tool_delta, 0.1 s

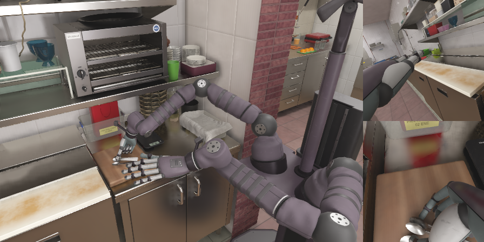R -345 844 1138, -42 77 -48, -8 50 86, 19, tips 16 17 140, 15 64 140, 7 37 67, -9 35 59, -23 35 54. L -92 629 722, -48 85 22, 87 43 24, 31, tips 61 -118 83, 27 -159 110, 4 -171 116, -18 -161 111, -41 -136 96. Camera 896, 0 48 88, 100 1 0

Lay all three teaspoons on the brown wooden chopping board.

R503505494500500500512t500494500i500513501m500500507r500499507l501498507 L500500500500500500499t500500500i500500500m500500500r500500500l500500500
